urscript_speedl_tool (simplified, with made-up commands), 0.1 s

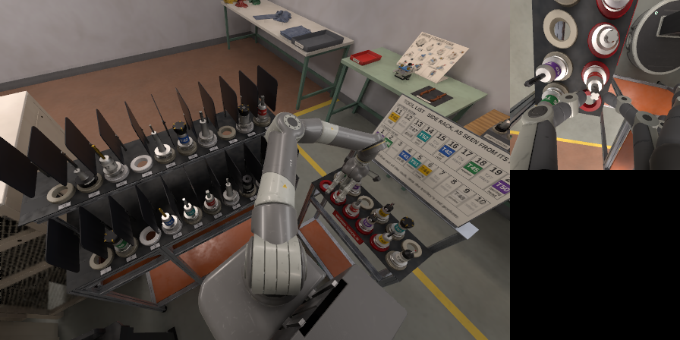R 460 853 578, 0 100 0, -77 0 -63, 28, tips 0 -27 176, 30 123 158, 0 24 178, -30 120 161. Base. Head -40 52. Camera 1842, 0 79 62, 100 0 0

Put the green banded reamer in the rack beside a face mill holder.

speedl(in_tool([-0.032, -0.055, -0.145, 0.02, 0.00, 0.30]), a=5)
rq_move(209)
set_thumb([0.000, 0.000, 0.000])
set_index([0.000, 0.000, 0.000])
set_middle([0.000, 0.000, 0.000])
set_ring([0.000, 0.000, 0.000])
set_base([0.000, 0.000, 0.00])
set_head([0.00, 0.00])
